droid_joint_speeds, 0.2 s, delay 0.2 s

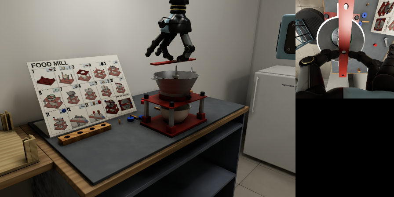R joints 23 25 10 132 -10 21 13, 525 -111 279, 4 0 -100, 95 -30 3, 22, tips 0 -26 158, 30 126 156, 0 19 160, -30 127 155. Torso joints 687. Base. Camera 175 722 393, 47 -83 -29, -87 -50 0

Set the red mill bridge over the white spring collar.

[-0.03, 0.01, -0.01, 0.03, 0.00, -0.04, 0.02, 0.95, 0.000, 0.000, 0.000, 0.000, 0.000, 0.000, 0.000, 0.000, 0.000, 0.000, 0.000, 0.000, 0.000, 0.000, 0.000, 0.00]
